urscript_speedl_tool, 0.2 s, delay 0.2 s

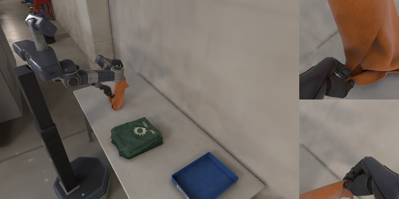R -271 822 1595, 27 93 26, 68 -38 63, 0, tips 15 41 125, 22 52 126, 2 49 125, -13 47 122, -28 49 109. L -432 1174 1694, 3 100 2, -79 4 -61, 0, tips 18 -47 121, 19 -62 126, 4 -57 125, -13 -52 121, -27 -54 109. Base. Camera 1231, 0 59 81, 100 1 0

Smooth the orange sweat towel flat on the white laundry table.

speedl(in_tool([0.000, 0.000, 0.000, 0.00, 0.00, 0.00]), a=5) # right
rq_move(255) # right
set_thumb([0.000, 0.000, 0.000]) # right
set_index([0.000, 0.000, 0.000]) # right
set_middle([0.000, 0.000, 0.000]) # right
set_ring([0.000, 0.000, 0.000]) # right
set_little([0.000, 0.000, 0.000]) # right
speedl(in_tool([-0.021, -0.001, 0.000, 0.00, 0.00, 0.04]), a=5) # left
rq_move(255) # left
set_thumb([0.000, 0.000, 0.000]) # left
set_index([0.000, 0.000, 0.000]) # left
set_middle([0.000, 0.000, 0.000]) # left
set_ring([0.000, 0.000, 0.000]) # left
set_little([0.000, 0.000, 0.000]) # left
set_base([0.000, 0.000, 0.00])
